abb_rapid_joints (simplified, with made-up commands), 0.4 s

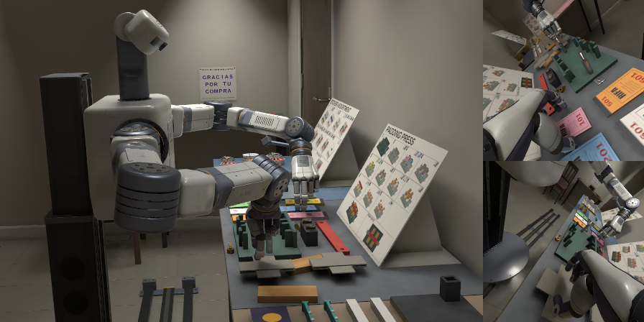R joints 90 84 -99 136 110 -56 -47, 317 -217 857, 0 0 -100, 0 100 0, 32, tips 16 14 114, 15 79 112, 6 43 74, -10 40 66, -21 39 60. L joints 83 59 -90 104 116 -62 -57, 479 193 845, 0 0 -100, 5 100 0, 58, tips 15 -10 124, 24 -83 125, 6 -84 125, -10 -40 66, -21 -39 59. Torso joints 591. Base. Camera 213 -1449 1328, 6 98 -21, 100 -7 -3
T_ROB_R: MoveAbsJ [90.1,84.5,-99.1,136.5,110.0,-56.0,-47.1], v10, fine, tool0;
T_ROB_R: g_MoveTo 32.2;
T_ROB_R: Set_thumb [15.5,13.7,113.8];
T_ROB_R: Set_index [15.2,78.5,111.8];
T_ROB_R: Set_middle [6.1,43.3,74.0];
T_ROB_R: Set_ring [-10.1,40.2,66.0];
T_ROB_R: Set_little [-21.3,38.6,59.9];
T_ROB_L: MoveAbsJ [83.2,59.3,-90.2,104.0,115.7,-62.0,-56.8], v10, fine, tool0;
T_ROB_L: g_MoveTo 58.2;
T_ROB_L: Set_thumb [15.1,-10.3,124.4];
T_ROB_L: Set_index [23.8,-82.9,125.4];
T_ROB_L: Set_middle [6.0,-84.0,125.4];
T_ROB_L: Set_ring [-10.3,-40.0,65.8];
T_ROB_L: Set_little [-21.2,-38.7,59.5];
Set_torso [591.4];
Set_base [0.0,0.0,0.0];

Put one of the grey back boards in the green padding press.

T_ROB_R: MoveAbsJ [88.9,84.3,-99.0,136.3,109.2,-55.3,-47.4], v20, fine, tool0;
T_ROB_R: g_MoveTo 31.7;
T_ROB_R: Set_thumb [14.8,13.6,109.2];
T_ROB_R: Set_index [15.1,79.2,109.4];
T_ROB_R: Set_middle [6.1,43.7,73.7];
T_ROB_R: Set_ring [-9.9,40.2,65.6];
T_ROB_R: Set_little [-21.2,39.1,58.9];
T_ROB_L: MoveAbsJ [82.6,59.3,-90.5,103.8,115.3,-61.3,-57.3], v30, fine, tool0;
T_ROB_L: g_MoveTo 57.9;
T_ROB_L: Set_thumb [15.1,-9.6,124.3];
T_ROB_L: Set_index [23.8,-83.1,125.4];
T_ROB_L: Set_middle [6.0,-83.4,125.3];
T_ROB_L: Set_ring [-10.0,-40.2,66.2];
T_ROB_L: Set_little [-20.9,-38.6,59.4];
Set_torso [589.9];
